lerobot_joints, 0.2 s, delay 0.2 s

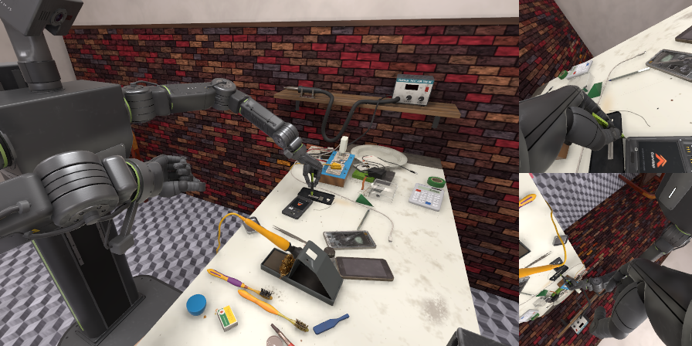R joints 82 49 -75 112 130 -42 -140, 485 -6 317, 60 76 -24, -79 54 -29, 16, tips 14 20 91, 14 59 92, 5 37 62, -8 34 56, -18 33 50. L joints 88 74 -110 85 64 -32 56, 566 479 77, 11 -13 -99, -92 -39 -5, 0, tips 17 -29 104, 14 -45 106, 5 -38 53, -8 -34 48, -17 -32 45. Torso joints 658. Camera 762 -319 558, -40 78 -48, 89 46 0
{"right_j1.pos": 82.3, "right_j2.pos": 49.4, "right_j3.pos": -74.7, "right_j4.pos": 111.6, "right_j5.pos": 130.1, "right_j6.pos": -42.2, "right_j7.pos": -139.6, "right_grip.pos": 19, "right_thumb_x.pos": 14.0, "right_thumb_y.pos": 19.6, "right_thumb_z.pos": 90.8, "right_index_x.pos": 14.2, "right_index_y.pos": 58.6, "right_index_z.pos": 91.7, "right_middle_x.pos": 5.4, "right_middle_y.pos": 36.7, "right_middle_z.pos": 62.1, "right_ring_x.pos": -8.3, "right_ring_y.pos": 33.8, "right_ring_z.pos": 55.7, "right_little_x.pos": -18.1, "right_little_y.pos": 33.2, "right_little_z.pos": 50.0, "left_j1.pos": 88.2, "left_j2.pos": 73.9, "left_j3.pos": -110.5, "left_j4.pos": 85.0, "left_j5.pos": 63.6, "left_j6.pos": -32.2, "left_j7.pos": 55.6, "left_grip.pos": 0, "left_thumb_x.pos": 16.6, "left_thumb_y.pos": -29.1, "left_thumb_z.pos": 104.4, "left_index_x.pos": 13.7, "left_index_y.pos": -45.5, "left_index_z.pos": 105.7, "left_middle_x.pos": 5.3, "left_middle_y.pos": -37.7, "left_middle_z.pos": 52.9, "left_ring_x.pos": -8.0, "left_ring_y.pos": -34.3, "left_ring_z.pos": 48.0, "left_little_x.pos": -17.1, "left_little_y.pos": -31.5, "left_little_z.pos": 45.4, "t1.pos": 658.3}

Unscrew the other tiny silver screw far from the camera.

{"right_j1.pos": 82.4, "right_j2.pos": 49.3, "right_j3.pos": -74.7, "right_j4.pos": 111.5, "right_j5.pos": 130.1, "right_j6.pos": -42.3, "right_j7.pos": -139.5, "right_grip.pos": 19, "right_thumb_x.pos": 14.2, "right_thumb_y.pos": 18.9, "right_thumb_z.pos": 91.2, "right_index_x.pos": 14.7, "right_index_y.pos": 58.9, "right_index_z.pos": 91.7, "right_middle_x.pos": 5.5, "right_middle_y.pos": 36.1, "right_middle_z.pos": 62.0, "right_ring_x.pos": -8.4, "right_ring_y.pos": 33.9, "right_ring_z.pos": 55.4, "right_little_x.pos": -17.6, "right_little_y.pos": 33.1, "right_little_z.pos": 49.9, "left_j1.pos": 83.4, "left_j2.pos": 63.3, "left_j3.pos": -103.8, "left_j4.pos": 87.1, "left_j5.pos": 43.5, "left_j6.pos": -73.0, "left_j7.pos": 116.3, "left_grip.pos": 0, "left_thumb_x.pos": 16.0, "left_thumb_y.pos": -49.3, "left_thumb_z.pos": 96.2, "left_index_x.pos": 17.6, "left_index_y.pos": -24.7, "left_index_z.pos": 95.8, "left_middle_x.pos": 5.3, "left_middle_y.pos": -37.7, "left_middle_z.pos": 52.9, "left_ring_x.pos": -8.2, "left_ring_y.pos": -34.4, "left_ring_z.pos": 47.7, "left_little_x.pos": -16.9, "left_little_y.pos": -32.3, "left_little_z.pos": 45.1, "t1.pos": 657.8}
